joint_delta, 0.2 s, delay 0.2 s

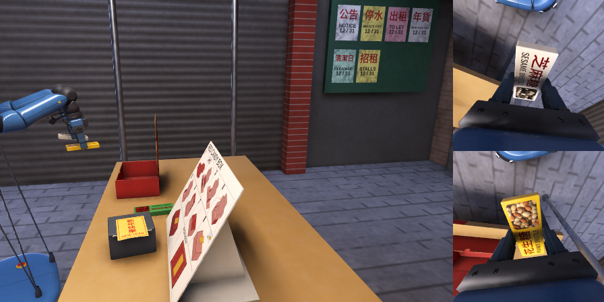R joints -23 -5 116 -4 -102 22, 410 -95 145, 17 0 -98, 0 100 0, 55. L joints -17 -9 120 -3 -102 16, 399 131 145, 17 0 -99, 1 100 0, 55. Torso joints 766. Base. Camera 221 -1663 502, 50 83 -26, 86 -52 1

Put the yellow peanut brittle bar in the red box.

R498498503499499502497 L500498503500500500497 B552399392
